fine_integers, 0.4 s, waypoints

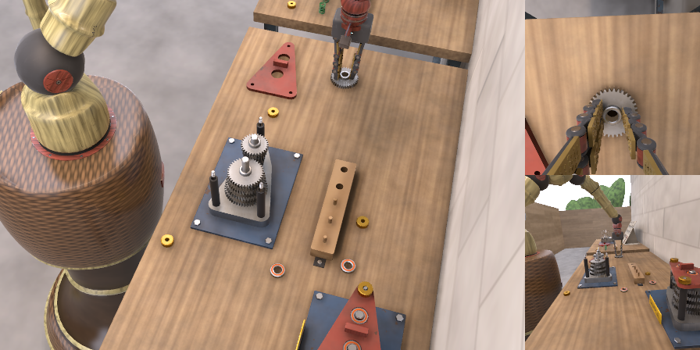R 680 271 873, 0 1 -100, 94 -34 0, 26. Camera 385 -898 2018, 4 59 -80, 100 -6 0
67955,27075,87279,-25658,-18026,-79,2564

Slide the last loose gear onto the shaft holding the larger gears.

66012,24678,94455,-25585,-18154,-90,1556
